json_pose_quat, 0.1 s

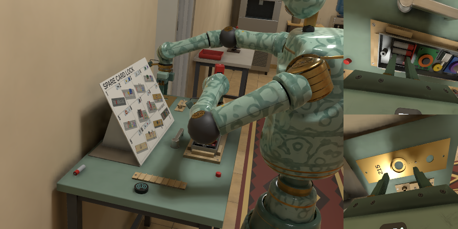R 622 -316 57, 1 -1 -100, 2 -100 1, 66. L 338 59 45, 1 0 -100, 1 -100 0, 24. Base. Camera 209 1251 613, 21 -90 -37, -96 -26 8
{"right": {"position": [0.622, -0.316, 0.057], "rotation": [0.006, 1.000, 0.009, 0.005], "gripper": 0.066}, "left": {"position": [0.338, 0.059, 0.045], "rotation": [0.002, 1.000, 0.003, 0.002], "gripper": 0.024}, "base": [0.000, 0.000, 0.000]}

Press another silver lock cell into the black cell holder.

{"right": {"position": [0.623, -0.316, 0.057]}, "left": {"position": [0.337, 0.059, 0.034], "rotation": [0.002, 1.000, 0.003, 0.001]}}
